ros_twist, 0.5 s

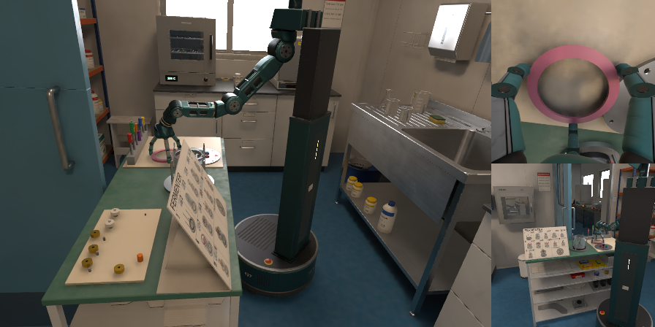R 413 442 25, -3 -3 -100, -89 -46 4, 144, tips 0 -80 153, 69 40 153, -69 40 153. Base. Camera -710 1354 655, 52 -74 -43, -80 -60 5

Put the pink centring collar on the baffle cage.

twist: {linear: {x: -0.003, y: -0.001, z: 0.022}, angular: {x: 0.00, y: 0.00, z: 0.00}}
gripper: {position: 0.125}
thumb: {thumb_x: 0.000, thumb_y: 0.025, thumb_z: 0.006}
index: {index_x: -0.036, index_y: -0.021, index_z: 0.008}
middle: {middle_x: 0.037, middle_y: -0.021, middle_z: 0.008}
cmd_vel: {linear: {x: 0.000, y: 0.000}, angular: {z: 0.000}}
